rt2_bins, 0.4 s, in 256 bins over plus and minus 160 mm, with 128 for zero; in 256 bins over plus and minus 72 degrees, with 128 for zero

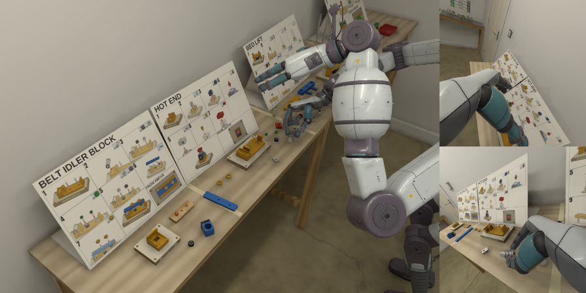R 675 127 42, -5 77 -63, 100 7 0, 6, tips 22 40 153, 24 78 154, 9 55 80. L 698 343 424, 66 -44 -61, -42 -89 19, 119, tips 21 13 152, 30 -130 154, 6 -130 154. Base. Camera 399 1344 1017, 33 -68 -65, -90 -44 0

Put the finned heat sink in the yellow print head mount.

0 132 124 147 106 126 131 255 128 131 128 128 127 128 128 128 127 128 128 128 128 128 128 0 128 128 128 128 128 128 128 128 128 128 128 128
